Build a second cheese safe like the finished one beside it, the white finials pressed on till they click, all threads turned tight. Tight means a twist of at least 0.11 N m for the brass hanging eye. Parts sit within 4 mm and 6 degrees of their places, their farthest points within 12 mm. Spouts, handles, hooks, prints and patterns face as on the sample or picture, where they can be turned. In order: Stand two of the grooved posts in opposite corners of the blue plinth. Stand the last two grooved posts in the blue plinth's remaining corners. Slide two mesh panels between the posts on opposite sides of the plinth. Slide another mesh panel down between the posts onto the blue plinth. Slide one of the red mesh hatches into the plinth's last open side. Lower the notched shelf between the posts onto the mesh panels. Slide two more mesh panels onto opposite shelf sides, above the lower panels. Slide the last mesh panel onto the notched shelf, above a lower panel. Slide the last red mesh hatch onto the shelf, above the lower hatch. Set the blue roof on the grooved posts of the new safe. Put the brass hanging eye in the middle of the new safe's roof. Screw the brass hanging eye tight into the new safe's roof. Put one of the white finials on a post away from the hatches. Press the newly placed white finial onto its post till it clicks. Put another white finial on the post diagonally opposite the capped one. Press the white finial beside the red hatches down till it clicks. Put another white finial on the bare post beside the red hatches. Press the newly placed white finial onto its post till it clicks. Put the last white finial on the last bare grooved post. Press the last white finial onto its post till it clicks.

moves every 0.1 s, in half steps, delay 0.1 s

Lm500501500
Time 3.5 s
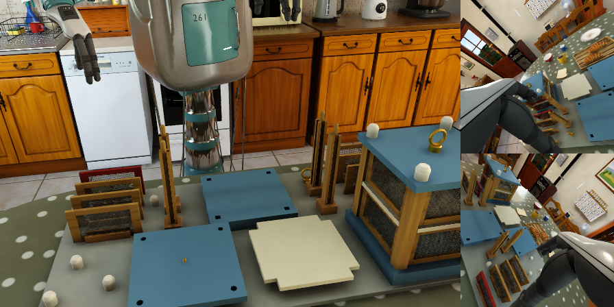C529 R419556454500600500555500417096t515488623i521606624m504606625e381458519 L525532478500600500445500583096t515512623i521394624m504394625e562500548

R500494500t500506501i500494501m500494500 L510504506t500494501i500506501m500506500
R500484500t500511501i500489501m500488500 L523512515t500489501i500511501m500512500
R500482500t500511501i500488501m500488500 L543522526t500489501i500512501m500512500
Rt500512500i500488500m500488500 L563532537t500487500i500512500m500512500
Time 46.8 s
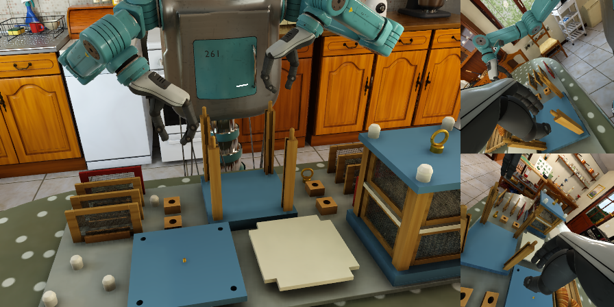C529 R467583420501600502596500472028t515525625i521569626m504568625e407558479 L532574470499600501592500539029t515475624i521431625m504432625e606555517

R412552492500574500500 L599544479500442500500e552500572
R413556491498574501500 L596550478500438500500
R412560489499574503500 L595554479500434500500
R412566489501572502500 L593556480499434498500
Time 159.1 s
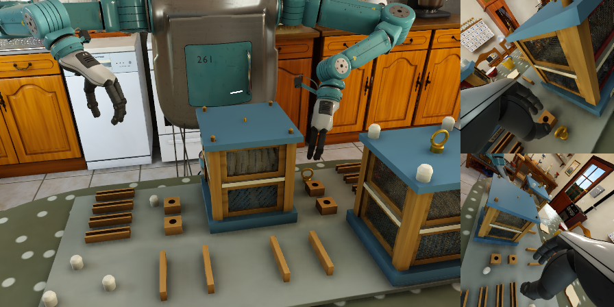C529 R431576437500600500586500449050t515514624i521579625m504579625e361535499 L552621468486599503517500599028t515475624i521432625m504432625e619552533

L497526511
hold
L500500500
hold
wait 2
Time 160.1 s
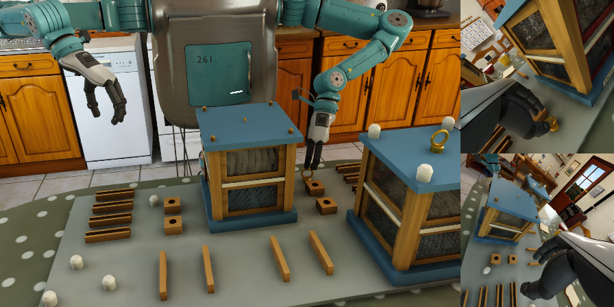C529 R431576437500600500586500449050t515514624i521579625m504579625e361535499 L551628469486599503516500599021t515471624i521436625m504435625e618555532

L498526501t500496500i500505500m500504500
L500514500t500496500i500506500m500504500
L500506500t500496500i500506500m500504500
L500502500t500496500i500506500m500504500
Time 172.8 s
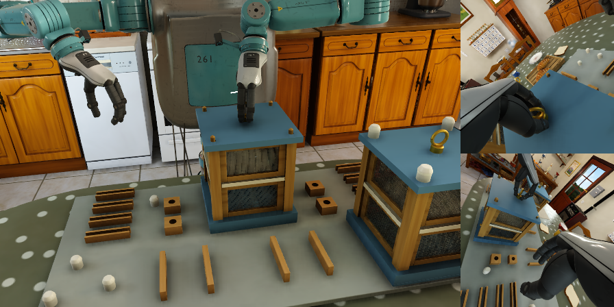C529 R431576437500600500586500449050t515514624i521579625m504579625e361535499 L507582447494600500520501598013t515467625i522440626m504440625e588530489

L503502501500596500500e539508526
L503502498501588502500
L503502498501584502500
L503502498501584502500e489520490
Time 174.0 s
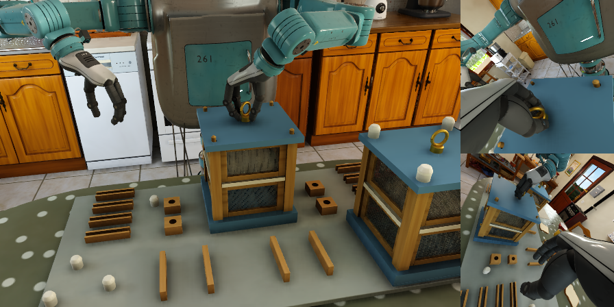C529 R431576437500600500586500449050t515514624i521579625m504579625e361535499 L508582447502600506582502443013t515467624i521439626m504439625e569540480

L499500498500596500500e386472484
L497500499499588498500e400464496
L497500499499578498500e411452503
L497500499499568498500e423444511
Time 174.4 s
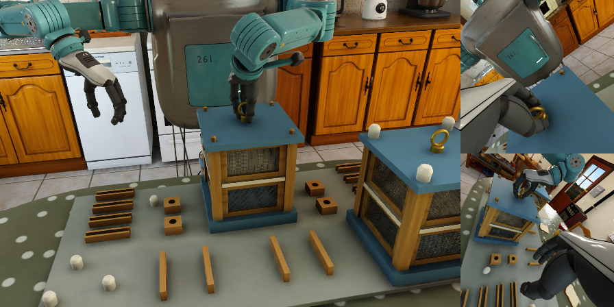C529 R431576437500600500586500449050t515514624i521579625m504579625e361535499 L507582446505600503520502402013t515467624i521439626m504440625e542533477

L499500498499558498500t500488497m500503499e435454512
L501500497500544500500t500490497i499510497
L501500497500522500500t500489497i499511497
Lt501487496i499512496m500504498
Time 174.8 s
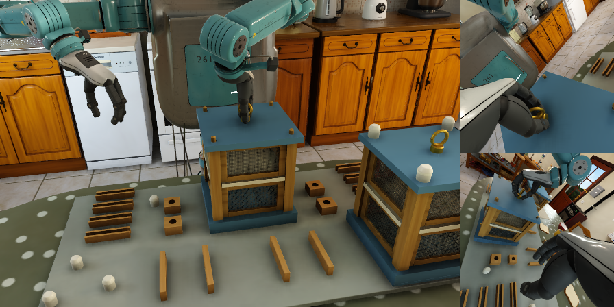C529 R431576437500600500586500449050t515514624i521579625m504579625e361535499 L507582446506600501485502401013t515467625i521439626m504439625e534527479

Lt501486496e495492503
hold
hold
hold
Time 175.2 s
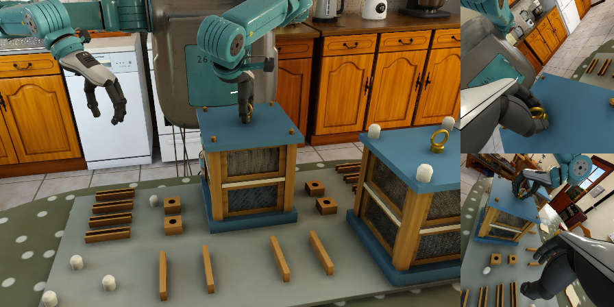C529 R431576437500600500586500449050t515514624i521579625m504579625e361535499 L507582446507600501482502402013t515467625i521439626m504439625e532526479

Rt500505500i500495500m500495500 Lt501493498i500507498m500502499
Rt500511500i500489500m500490500 L500498500t500499500i500501500m500501500
Rt500512500i500488500m500488500 L500496500500496500500t500501500i500499500m500499500
Rt500511500i500488500m500488500 L499494498500492500500t500501500i500498500m500498500
Rt500510500i500495500m500489500 L499488498500480500500t500502500i500498500m500498500
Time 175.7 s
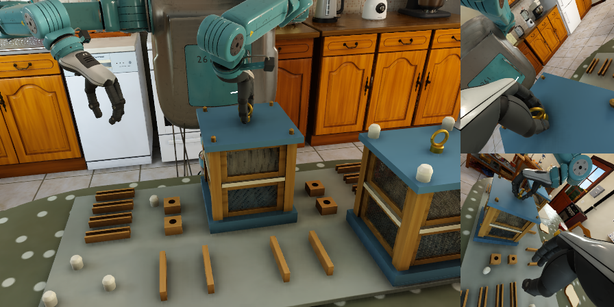C529 R431576437500600500586500449030t515524624i521568625m504569625e361535499 L507582446507600501484502401016t515469625i522437626m503438625e533526479

R503500501t500508500i500495500m500495500 L500482500500468500500t500503500i500498500m500497500
R520498502500492500500t500503500i500496500m500496500 L500476500500456500500t500507500i499492499m500492500e536498495
R542494505500484500500i500498500m499500500 L500468500500450500500t500512500i499488499m500487500e547500493
R567490507500470500500t500506498i500494498m500496499 L502460499500444500500t500516500i500484499m501483500e560500495
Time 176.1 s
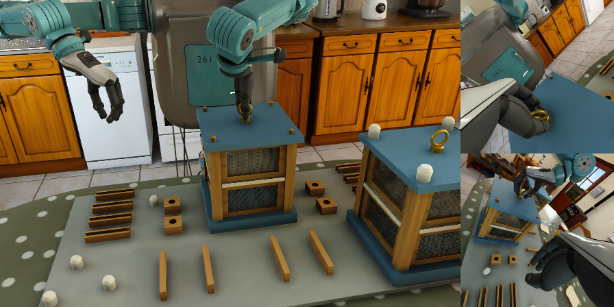C529 R433576437500600500587500451015t515532624i521563626m504562625e361535498 L507578446507600502505502400022t515471625i521435626m503434625e537525479

R587486509500454500500t500501500i500499500m500499500 L503456501500442500500t500516500i500485500m501485500e564496495
R595484511500442500500t500505499i500496499m501498500 L503460501500460500500e546496499
R598484512500436500500t501511497i499492498m500497499 L503466501500484500500
R593482512500434500500t500499500i500501500m500501500 L508464502501488502500i500499500m500499500
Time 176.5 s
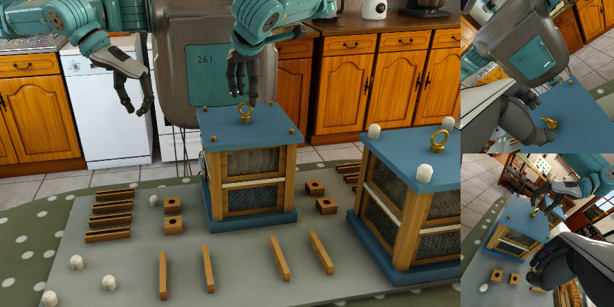C529 R452573440500600500599500486009t516535624i521559625m504560625e374532481 L508569446505600504542501409059t515489625i521416626m504416625e549524478

R590482512502432499500t499496501 L523460503501476502500
R589484510502432499500t499493502 L549468508498462501500
R589484510500432500500e602494437 L571484514498450501500
R588484511500434500500e612486446 L583498519499438503500
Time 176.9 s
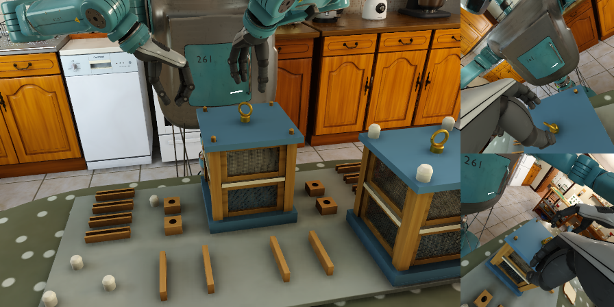C529 R469569442500600501596500530010t515535624i521560625m504560625e388532469 L512562447505600504556501417061t515491625i521416626m504416625e559521480

R590484512500434500500 L584510520499430503500
R596486513499434498500 L581516520498428501500
R600492513499438498500 L577520517498426501500
R590500512498448501500 L575520516498426501500
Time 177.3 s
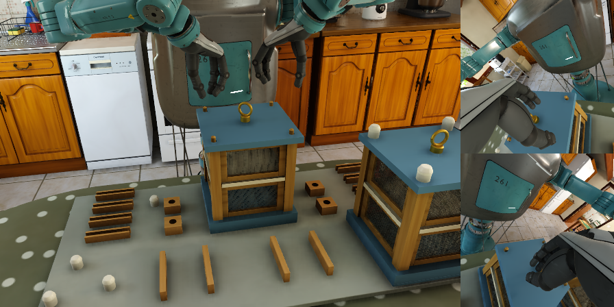C529 R492566445500600501566499575012t515534624i521560625m504561625e422530457 L532564451501600504592501460061t515491625i521416626m504416625e594521496

R575508509498462501500 L573522517498426501500
R548516507500476500500e566500505 L573522517497426499500e578498593
R523522503499488498500 L573524517499426498500
R506514499 L575522516499428498500
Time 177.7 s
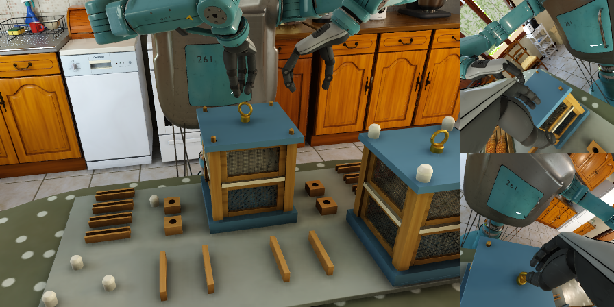C529 R505568447500600501545500590012t515534624i521560625m504561625e439531458 L548569455500600502599500514061t515491625i521416626m504416625e611522516

R500506500 L580524518497428499500
R500502500500500500500 L587524518497430499500
R500500500 L588524520499436498500
L573518517500452500500e518518570
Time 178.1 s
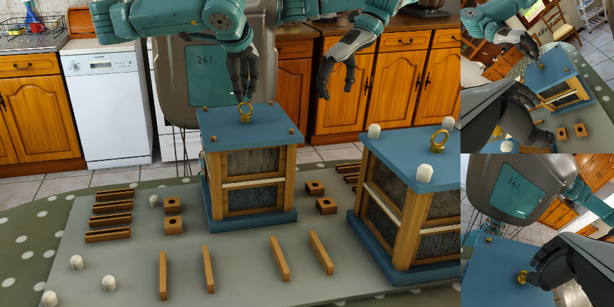C529 R506570447500600500544500590012t515534624i521560625m504561625e439531458 L563573458499600500582500557061t515491625i521416626m504416625e619526532

L551510512500470500500
L528504504501486497500
hold
hold
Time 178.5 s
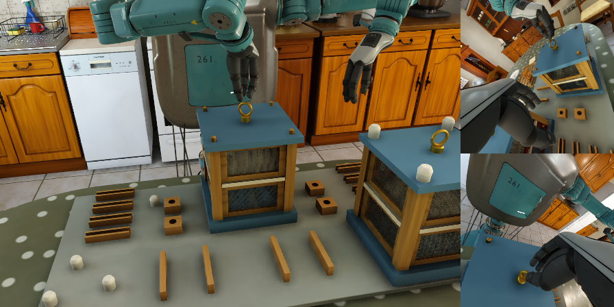C529 R506569447500600500544500590012t515534624i521560625m504561625e439531458 L575576461500600500565500576061t515491625i521416626m504416625e622529542

L498500501500500500500
hold
hold
R500504500500502500500
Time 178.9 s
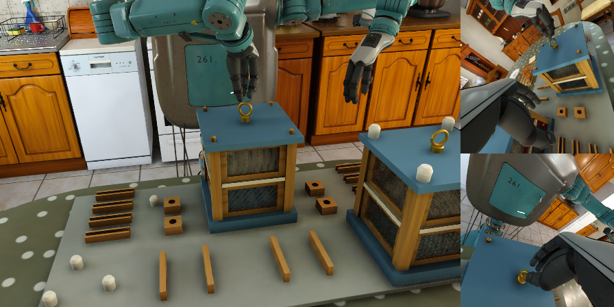C529 R506570447500600500544500590012t515534624i521560625m504561625e439531458 L575576461500600500565500576061t515491625i521416626m504416625e622529543

R499508503500506500500
R499510503500508500500
R500514500500506500500
R500526500500506500500
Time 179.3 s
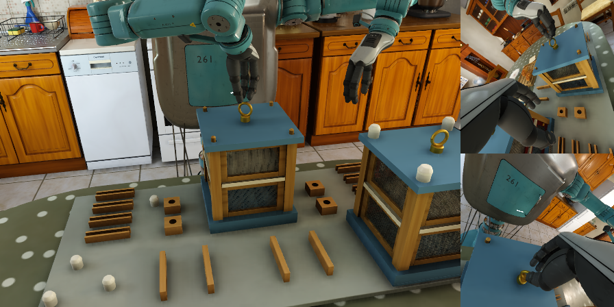C529 R506571447500600500547500588012t515534624i521560625m504561625e437532457 L575576461500600500565500576061t515491625i521416626m504416625e622529543

R500536500500514500500
R501534502500550500500
R504524502498588501500e411500499
R503512505498606501500e404480506
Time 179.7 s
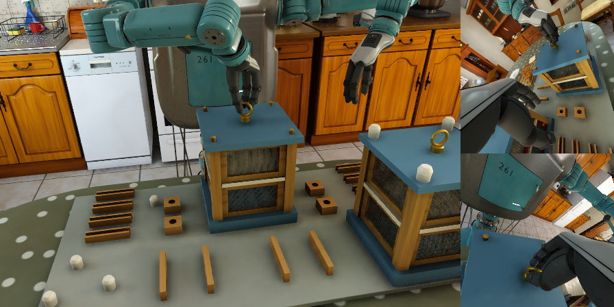C529 R506578447500600499568501573012t515534624i521560625m504561625e426535457 L575576461500600500565500576061t515491625i521416626m504416625e622529543

R503502505500608500500e418462511
R505500504501598497500m500499500e437442516
R504500502501588497500
R504498502499582498500
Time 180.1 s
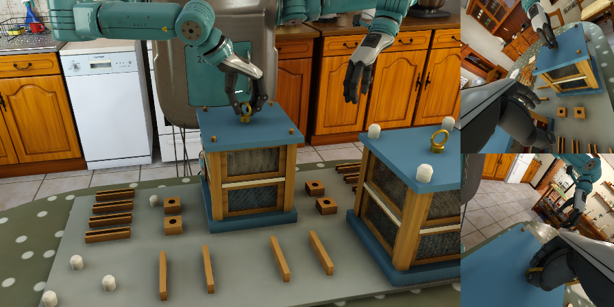C529 R507579448499600499599501515013t514533624i521560625m504561625e415528459 L575576461500600500565500576061t515491625i521416626m504416625e622529543

R504498500500580500500t501501500m500498500
R504500500500580500500
R504500500500586500500t502501500e525486499
R503500498499596498500
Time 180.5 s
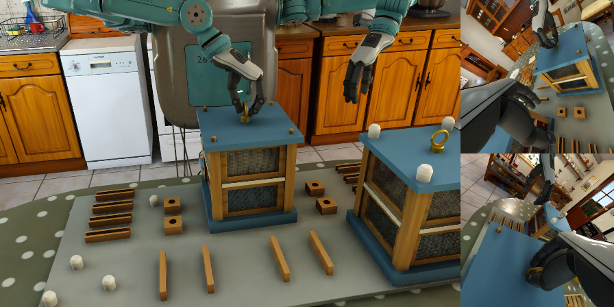C529 R508579448499600500587501451013t514533624i521560625m504562626e416514462 L575576461500600500565500576061t515491625i521416626m504416625e622529542

R504500495499604498500m500497499
R503498494499608498500e588474504
R503498494500612500500
R501498495498612501500
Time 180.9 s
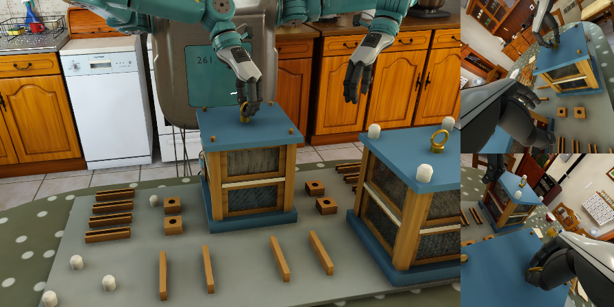C529 R508579447500600500539500408013t516533624i521560625m504561626e428512461 L575576461500600500565500576061t515491625i521416626m504416625e622529542

R500500496498610501500m500498499e600500516
R499500494498610501500e585524510
R498498497498590501500t500502500e564548499
R498500501500546500500m500498499
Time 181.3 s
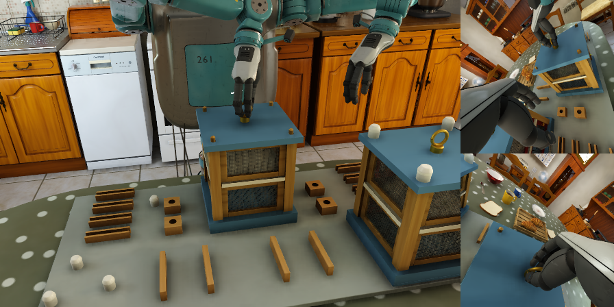C529 R508579446500600500460500408013t516533625i521560625m504560625e448513464 L575576461500600500565500576061t515491625i521416626m504416625e622529542

R498502501500512500500t499502500 L500500500
hold
R500500500
R500492500500480500500
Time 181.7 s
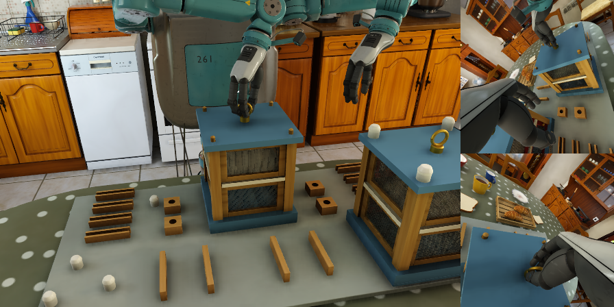C529 R508579446500600500442500419011t515534625i521560625m504560625e452518463 L575576461500600500565500576061t515491625i521416626m504416625e621529543

R500478500500442500500t500499500
R500468500500410500500m500500499
R499466503500396500500m500501501
R500474504502396499500m500502501e403490492
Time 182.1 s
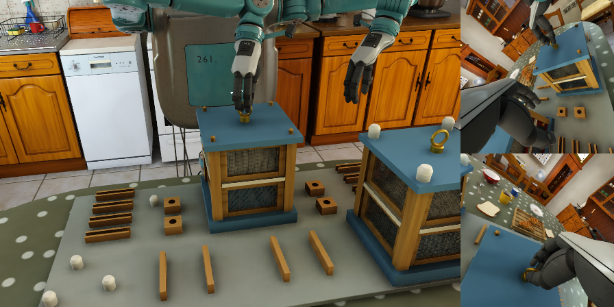C529 R508575446499600500476500403010t515534625i521560625m504558624e443515462 L575576461500600500565500576061t515491625i521416626m504416625e622529543

R499488505502396499500e404506494
R497496506502396499500e406524495
R496500505502396499500
R495502503502398499500
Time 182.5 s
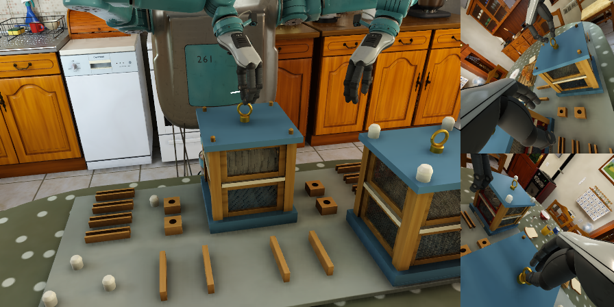C529 R508571447499600500558500419012t515533625i521560625m504560625e419518460 L575576461500600500565500576061t515491625i521416626m504416625e622529543

R497502502502402499500
R497500502502408499500
R496500500500410500500
R495500499500408500500e516560488
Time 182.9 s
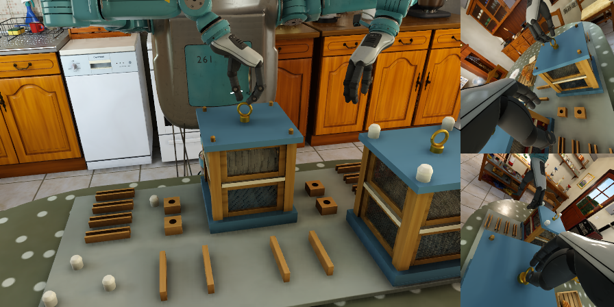C529 R507571448500600500597500476012t515533625i521560625m504560625e412527459 L575576461500600500565500576061t515491625i521416626m504416625e622529543

R495502499500402500500
R495502499500396500500
R496502498500394500500
R497504499500394500500e592506495
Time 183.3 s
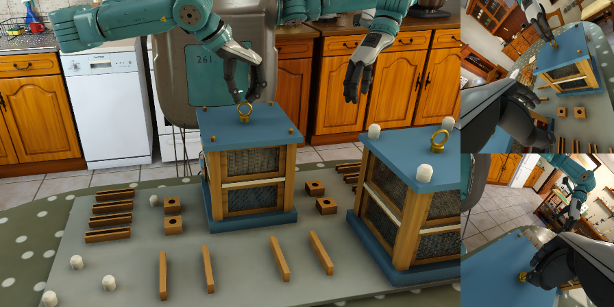C529 R506571447500600500589500546012t515533625i521560625m504560625e423537457 L575576461500600500565500576061t515491625i521416626m504416625e622529543

R498518497500394500500
R497534495500400500500e605500508
R499536498498464501500
R501526502497546502500
